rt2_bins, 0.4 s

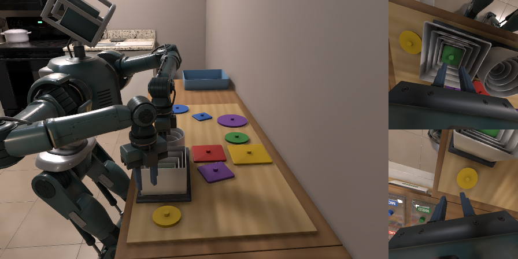R 361 -381 166, -3 3 -100, 76 65 0, 32. L 363 -175 160, 0 0 -100, -23 97 0, 29. Base. Camera 570 -1016 625, -11 90 -42, 99 12 0

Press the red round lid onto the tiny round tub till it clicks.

0 155 157 81 141 139 128 181 127 199 136 127 128 121 181 128 128 128
